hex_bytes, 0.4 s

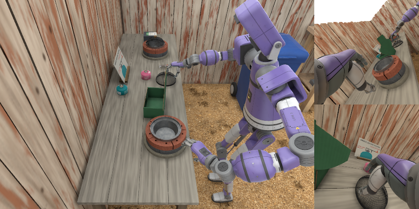R 116 980 1450, -38 92 -5, -84 -33 43, 61, tips 15 9 124, 21 85 126, 4 85 125, -12 85 122. L 172 874 632, -36 82 44, 44 57 -70, 70, tips 15 -5 124, 21 -89 125, 4 -89 125, -13 -90 122. Base. Camera 1109, 0 67 74, 100 -1 0

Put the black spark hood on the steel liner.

69D8F974D8904AF6F45BB800800800800800800800800800800800800800800800800800800463800800800800800800800800800800800800800800800
